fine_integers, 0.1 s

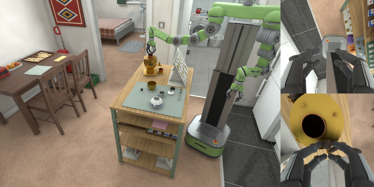R 125 -801 1081, 0 0 -100, 11 -99 0, 25, tips 18 -21 147, 18 20 147, -18 9 143, -18 -8 143. L 237 133 935, 0 0 -100, 0 -100 0, 40, tips 18 28 146, 18 -28 146, -18 -28 146, -18 28 146. Base. Camera 1587 211 1794, -63 -51 -58, -62 78 -2
12499,-80120,108134,-31355,-1791,-75,2509,1845,-2068,14668,1842,2041,14684,-1842,915,14265,-1842,-829,14286,23733,13294,93540,31410,8,-17,4004,1842,2825,14640,1842,-2779,14627,-1842,-2779,14627,-1842,2779,14628,0,0,0

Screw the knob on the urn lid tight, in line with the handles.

12849,-80927,108119,-30050,-9050,-67,2736,1844,-2181,14661,1842,2134,14679,-1842,1215,14265,-1842,-1129,14286,23719,13282,93547,31417,7,-14,3990,1842,2802,14635,1842,-2750,14631,-1842,-2750,14631,-1842,2750,14632,-12,3,-1
